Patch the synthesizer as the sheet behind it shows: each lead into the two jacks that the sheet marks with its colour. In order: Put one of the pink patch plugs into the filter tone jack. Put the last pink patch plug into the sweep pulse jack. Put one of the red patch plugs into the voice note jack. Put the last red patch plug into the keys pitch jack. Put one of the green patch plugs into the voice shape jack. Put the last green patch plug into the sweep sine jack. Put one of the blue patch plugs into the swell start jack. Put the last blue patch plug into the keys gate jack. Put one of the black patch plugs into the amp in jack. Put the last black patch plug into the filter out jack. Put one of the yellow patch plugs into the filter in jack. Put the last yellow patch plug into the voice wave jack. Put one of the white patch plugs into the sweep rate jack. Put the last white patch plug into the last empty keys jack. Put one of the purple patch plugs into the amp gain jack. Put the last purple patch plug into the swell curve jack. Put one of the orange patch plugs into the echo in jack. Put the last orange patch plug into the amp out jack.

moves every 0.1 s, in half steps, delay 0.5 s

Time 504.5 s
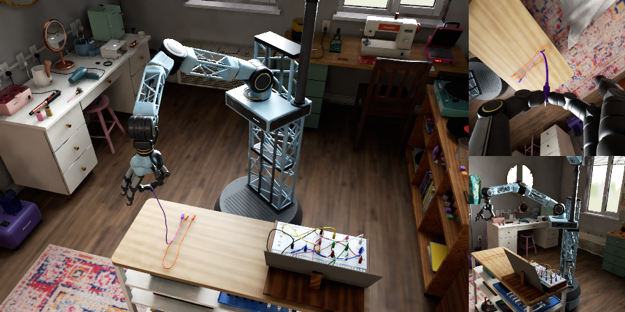C539 R412749508497600498414496448004t500485658i530595676m500512660r470596676e424671623

R506382521e532454506
R506388521
R507402519502500499500
R502434512
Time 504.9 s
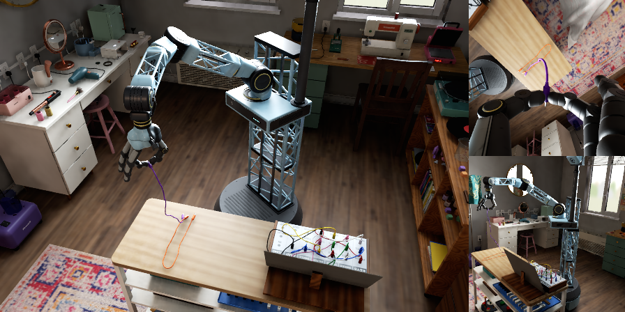C539 R413723513498600499414498449004t500485658i530595676m500512660r470596676e428659628

R500466506
R501488502
hold
hold
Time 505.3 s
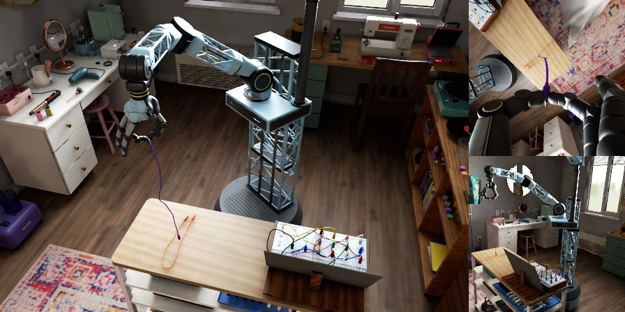C539 R415698518499600499414499449004t500485658i530595676m500512660r470596676e434650630

hold
hold
hold
R501500502
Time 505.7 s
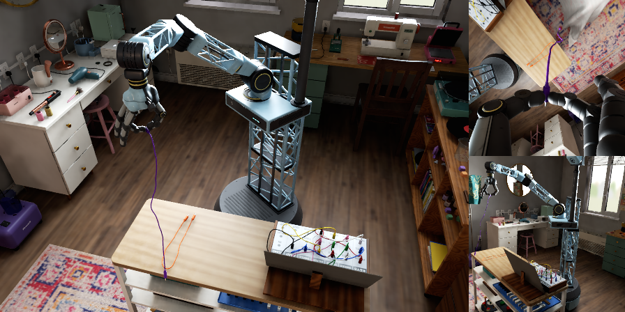C539 R415691519499600500414499449004t500485658i530595676m500512660r470596676e437647630

hold
hold
R500500500
hold
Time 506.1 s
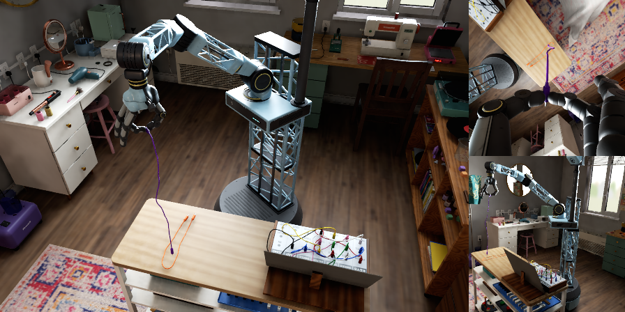C539 R415691519499600500414499449004t500485658i530595676m500512660r470596676e437647629

hold
hold
hold
hold
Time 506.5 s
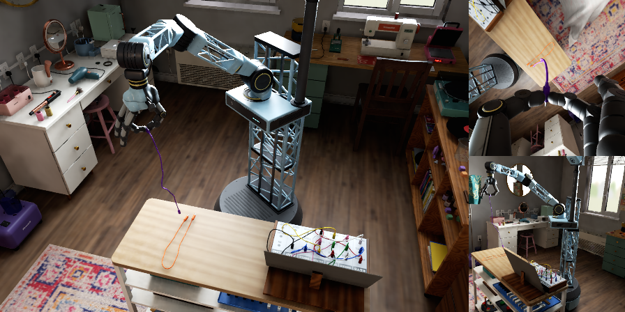C539 R415691519499600500414499449004t500485658i530595676m500512660r470596676e437647630

hold
hold
hold
hold
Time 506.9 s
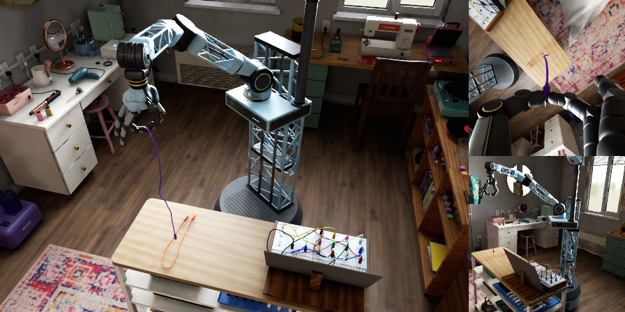C539 R415691519499600500414499449004t500485658i530595676m500512660r470596676e437647630

hold
hold
hold
hold
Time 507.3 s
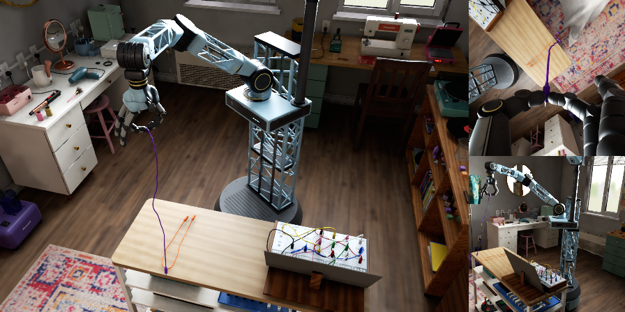C539 R415691519499600500414499449004t500485658i530595676m500512660r470596676e437647630

hold
hold
hold
hold
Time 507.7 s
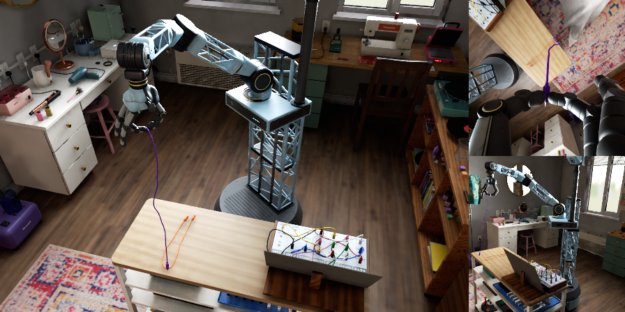C539 R415691519499600500414499449004t500485658i530595676m500512660r470596676e437647630

hold
hold
hold
hold
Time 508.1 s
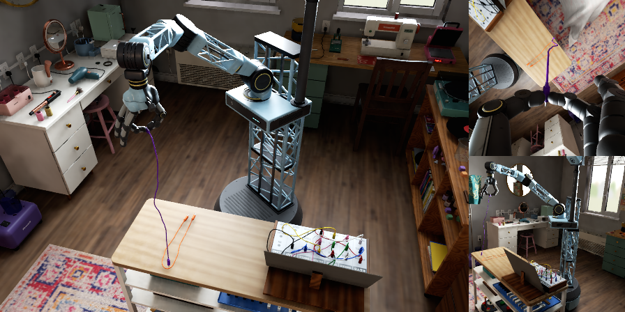C539 R415691519499600500414499449004t500485658i530595676m500512660r470596676e437647630

hold
hold
hold
hold
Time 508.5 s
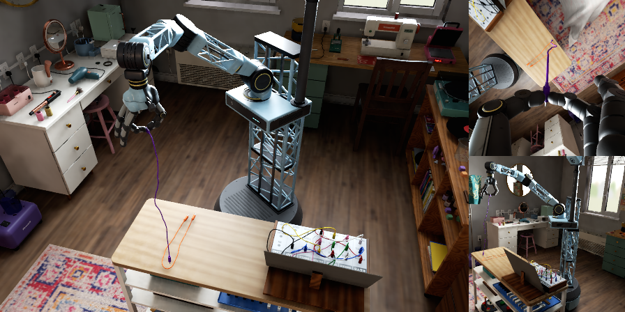C539 R415691519499600500414499449004t500485658i530595676m500512660r470596676e437647630

hold
hold
hold
hold
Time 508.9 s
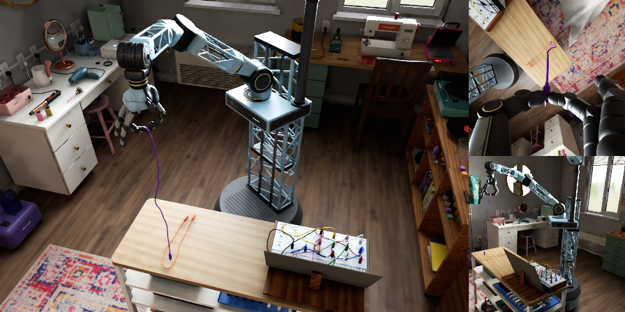C539 R415691519499600500414499449004t500485658i530595676m500512660r470596676e437647630

hold
hold
hold
hold
